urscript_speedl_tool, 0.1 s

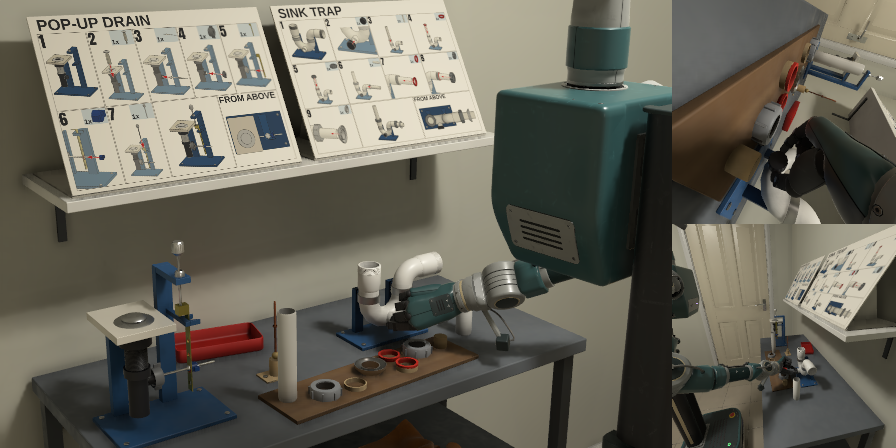R 126 706 1700, -52 42 75, -80 6 -59, 18, tips 14 23 124, 15 68 126, 7 46 63, -10 43 56, -22 42 51. Base. Camera 757, 0 29 96, 100 0 0

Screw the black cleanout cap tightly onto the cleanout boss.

speedl(in_tool([-0.014, -0.002, 0.013, 0.02, 0.06, -0.04]), a=5)
rq_move(199)
set_thumb([-0.010, -0.014, 0.007])
set_index([-0.003, 0.014, 0.000])
set_middle([0.000, 0.000, 0.000])
set_ring([0.000, 0.000, 0.000])
set_little([0.000, 0.000, 0.000])
set_base([0.000, 0.000, 0.00])
